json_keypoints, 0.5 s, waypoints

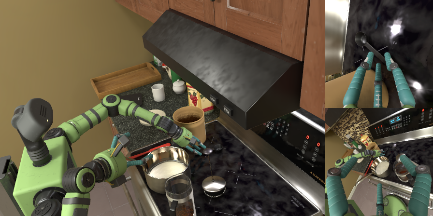R 379 -184 399, 69 64 -33, 69 -73 4, 102. L 685 166 30, 63 -13 -77, -55 -78 -32, 32. Camera 362 -930 983, 14 85 -52, 96 -24 -15
{"right": {"points": [295.3, -261.1, 438.1, 336.9, -140.0, 396.4, 420.5, -228.6, 400.8]}, "left": {"points": [609.6, 181.2, 121.9, 671.0, 145.4, 21.8, 699.3, 185.6, 38.2]}}

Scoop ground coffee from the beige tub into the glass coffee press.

{"right": {"points": [295.4, -261.0, 438.1, 336.9, -139.9, 396.4, 420.6, -228.5, 400.8]}, "left": {"points": [609.4, 181.6, 107.1, 670.9, 145.9, 7.0, 699.1, 186.1, 23.4]}}
